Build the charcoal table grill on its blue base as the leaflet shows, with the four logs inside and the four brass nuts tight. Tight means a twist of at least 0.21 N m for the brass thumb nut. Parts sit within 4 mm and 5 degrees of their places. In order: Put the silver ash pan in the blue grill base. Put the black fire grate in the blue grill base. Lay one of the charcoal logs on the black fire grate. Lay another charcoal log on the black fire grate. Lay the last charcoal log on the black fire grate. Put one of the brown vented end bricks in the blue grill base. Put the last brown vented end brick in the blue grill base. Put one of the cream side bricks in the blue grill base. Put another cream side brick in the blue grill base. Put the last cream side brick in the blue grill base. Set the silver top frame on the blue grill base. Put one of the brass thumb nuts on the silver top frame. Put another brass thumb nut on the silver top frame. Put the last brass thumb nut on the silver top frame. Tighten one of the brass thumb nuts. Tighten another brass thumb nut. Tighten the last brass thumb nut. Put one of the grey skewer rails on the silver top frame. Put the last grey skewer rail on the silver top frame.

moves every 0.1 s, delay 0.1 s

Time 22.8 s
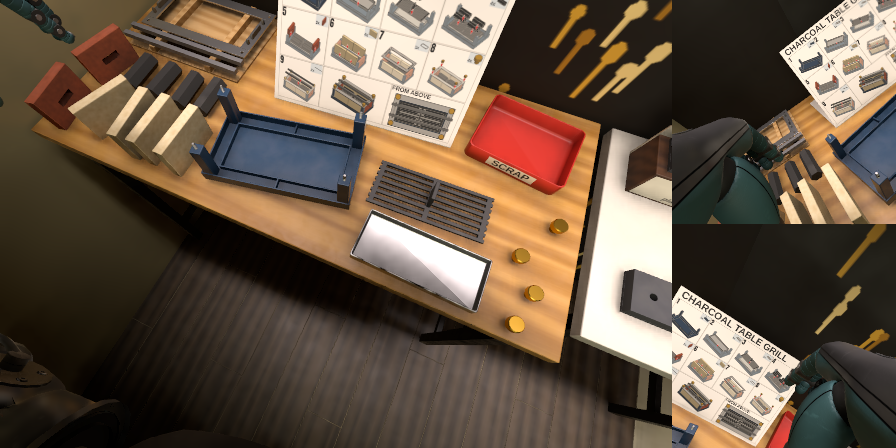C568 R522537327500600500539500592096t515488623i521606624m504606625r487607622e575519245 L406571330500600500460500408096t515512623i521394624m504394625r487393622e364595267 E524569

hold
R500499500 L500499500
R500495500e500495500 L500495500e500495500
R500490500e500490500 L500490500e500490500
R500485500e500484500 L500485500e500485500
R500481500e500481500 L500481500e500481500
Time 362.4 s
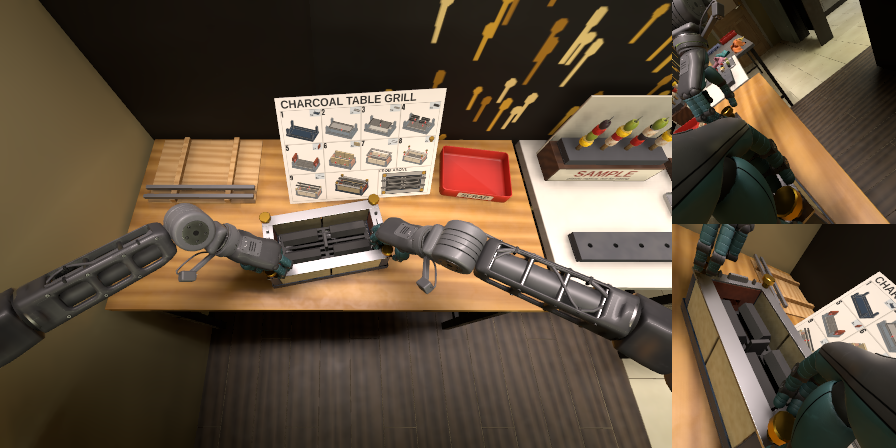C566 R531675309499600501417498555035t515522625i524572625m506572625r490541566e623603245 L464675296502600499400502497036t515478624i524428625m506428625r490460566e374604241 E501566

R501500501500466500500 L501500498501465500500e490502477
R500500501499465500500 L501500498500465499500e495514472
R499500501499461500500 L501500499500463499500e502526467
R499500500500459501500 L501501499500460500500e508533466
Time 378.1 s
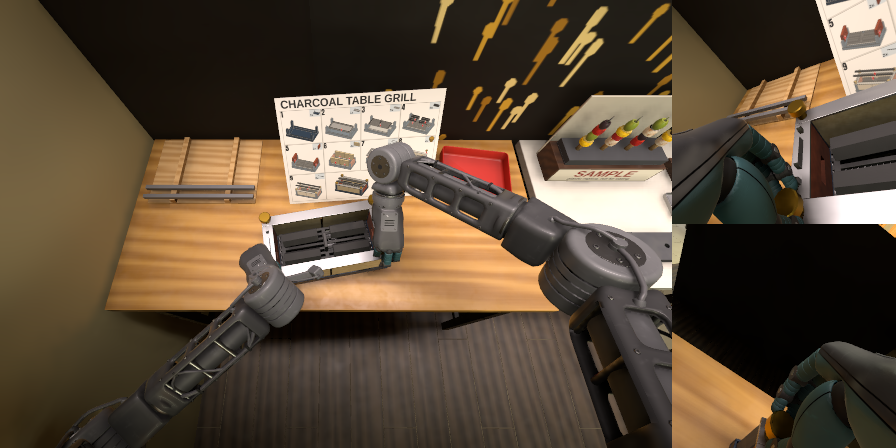C566 R531675310500600497482497402021t515529624i524564625m507565625r490540564e587600274 L464674297500600503543503410022t516473624i524437625m506436625r490460565e404641216 E501566

R500500500500552500500t502513497i499494499m499493498r500500497 L499500499500555499500t501480494i499508498m500508497
R500500500500553500500t502515496m499492498r500500497e544504474 L499500500499555499500m499509497r500500497
R500500499501553501500t501512497m499493498 L499500500500556499500r500500497
R500500500501552501500t501514496m500493497r500500497 L499500500500555499500t500482495
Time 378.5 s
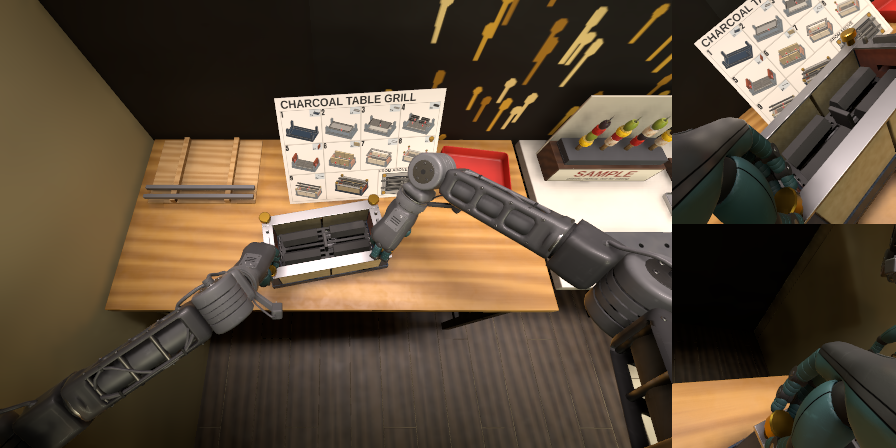C566 R531675310498600498419498442021t515529624i524564625m506565625r490541560e605602264 L465674296501600502465502406020t516472624i524437625m506436625r490460561e380623219 E501566

R500500500500547501500t501512497m500494498e535497473 L499500500500550499500m500508497r500499497
R500500500500542501500t501513496r500501497 L499500501499544499500
R500500500500540500500 L499500501499541499500r500499497e491473527
R500500500500538500500t501513497 L499500501500539500500
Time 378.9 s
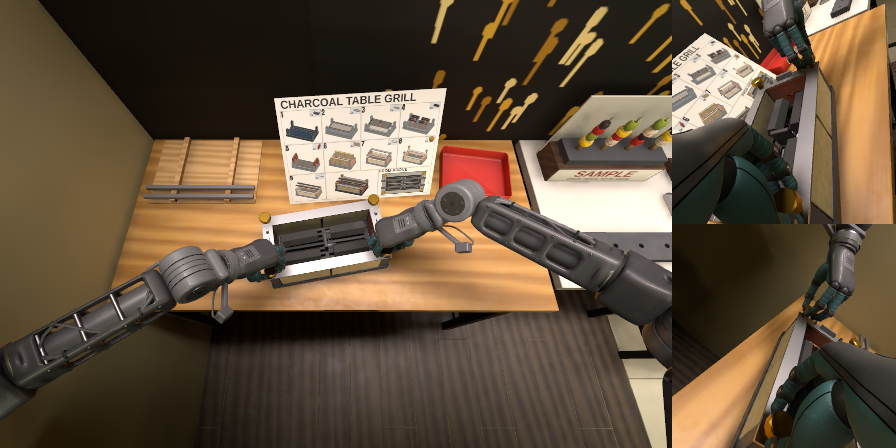C566 R531675309498600500400498502021t515529624i524564625m506565625r490541557e618600254 L464675296503600501414503448020t516472624i524437625m506436625r490459558e372609230 E501566

R500500500500537501500t501514496m500493497r500501499 L499500501500538500500
R500500500500537501500t501516495i498493498m500492497e511511478 L499500501499539499500r500499499
R499501499500537500500t501514496i498494498m500493497r499501499e505527472 L499500502499540499500
R499500500500538500500t501512497m500494498e497538469 L500500501500540500500
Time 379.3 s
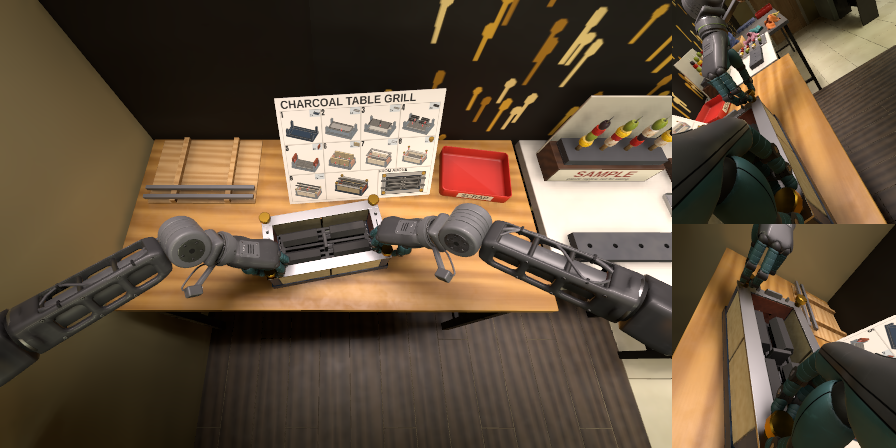C566 R531675309498600500415498552021t514529624i523564625m507565625r490542556e622604245 L464675296503600500400503502020t516471624i524437625m506436625r490458556e375608239 E501566

R500500500500540500500t503514496i499494498m499493497e491538472 L500500501500542500500
R500500500501544500500t503516495i499493498m499492497 L500500501500546500500
R500500501501547499500t503518495i499492498 L501500502500549500500t499483494r500499499
R500500501500550499500m500491497 L501500501500552501500e535500538
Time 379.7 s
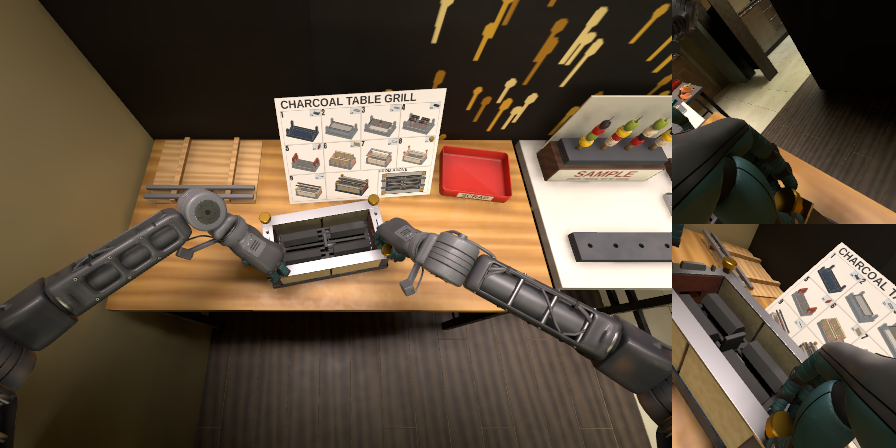C566 R530675309499600502461498592020t514529624i524564625m506565625r489543556e617619235 L464675296503600499421503562020t516471624i524437625m506436625r490457556e386611251 E501566

R500500501500553500500 L501500501500555501500e537494540
R500500501501554499500 L501500501500556501500
R501500500500552499500 L502500501500554501500
R501500500500546499500e452523507 L502500501500548501500e528487527
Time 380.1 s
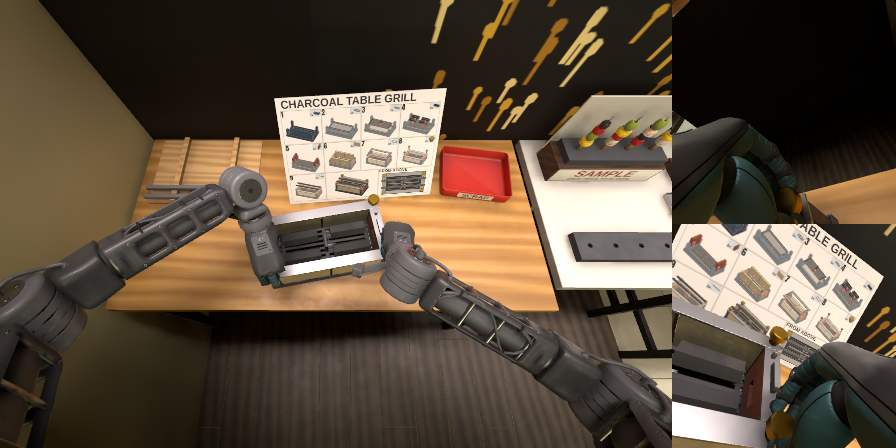C566 R530675309500600502534498594020t512529624i524563625m506565626r489543556e599634234 L464675296502600498488502599020t516471624i524437625m506436625r490457555e400609265 E501566

R501500500500535499500t507518494 L502500501500536501500e519480524
R500500500499518499500 L501500500500519501500t498483495
R500500499499506499500t510518495
Lt498485496
